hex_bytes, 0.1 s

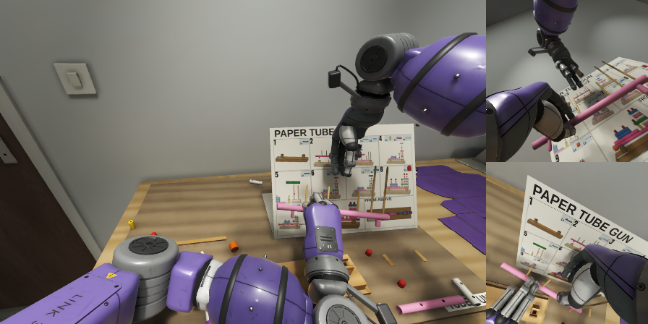R 226 230 359, -6 86 -50, 11 51 86, 27, tips 15 26 124, 24 68 125, 6 68 125, -10 41 66. L 167 318 322, 11 46 88, -6 89 -46, 9, tips 15 -34 125, 24 -58 125, 7 -58 125, -10 -42 56. Base. Head 7 30. Camera 454, 0 50 86, 100 0 0

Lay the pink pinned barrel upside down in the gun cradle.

80B81B86E800800800B7F800800800800800800800800800800800800800800800800800800FFF800800800800800800800800800800800800800800800800800
